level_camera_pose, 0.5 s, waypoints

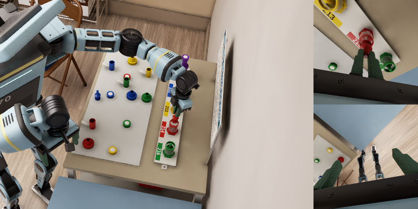R -189 1109 710, 0 100 0, -68 0 -73, 110. L 246 1383 1128, -5 100 -3, 45 0 -89, 11. Base. Camera 1534, 9 76 64, 99 -11 0
R453777427500600500432500427110 L562846532495600497545500411011 B500500500

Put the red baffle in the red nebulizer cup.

R453777428 L561852532495600497546500411009
